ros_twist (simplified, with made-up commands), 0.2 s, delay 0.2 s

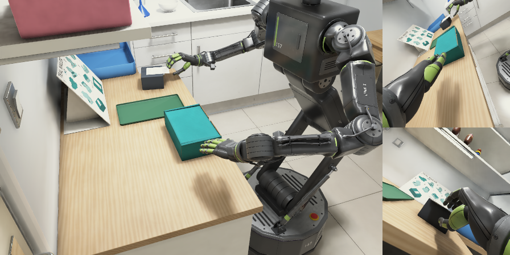R 347 -539 867, 88 -1 -48, 48 0 88, 36, tips 15 21 124, 21 72 125, 4 72 125, -12 73 122, -28 75 109. L 492 228 883, 2 -17 -99, -14 98 -17, 29, tips 55 -104 74, 27 -143 97, 4 -153 102, -17 -145 97, -40 -123 85. Base. Camera 919 864 1589, -35 -73 -59, -89 45 -3

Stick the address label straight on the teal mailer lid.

right_twist: {linear: {x: 0.001, y: 0.002, z: 0.000}, angular: {x: 0.00, y: 0.00, z: 0.00}}
right_gripper: {position: 0.036}
right_thumb: {thumb_x: 0.000, thumb_y: 0.000, thumb_z: 0.000}
right_index: {index_x: 0.000, index_y: 0.000, index_z: 0.000}
right_middle: {middle_x: 0.000, middle_y: 0.000, middle_z: 0.000}
right_ring: {ring_x: 0.000, ring_y: 0.000, ring_z: 0.000}
right_little: {little_x: 0.000, little_y: 0.000, little_z: 0.000}
left_twist: {linear: {x: 0.000, y: 0.000, z: 0.000}, angular: {x: 0.00, y: 0.00, z: 0.00}}
left_gripper: {position: 0.030}
left_thumb: {thumb_x: 0.000, thumb_y: 0.000, thumb_z: 0.000}
left_index: {index_x: 0.000, index_y: 0.000, index_z: 0.000}
left_middle: {middle_x: 0.000, middle_y: 0.000, middle_z: 0.000}
left_ring: {ring_x: 0.000, ring_y: 0.000, ring_z: 0.000}
left_little: {little_x: 0.000, little_y: 0.000, little_z: 0.000}
cmd_vel: {linear: {x: 0.000, y: 0.000}, angular: {z: 0.00}}
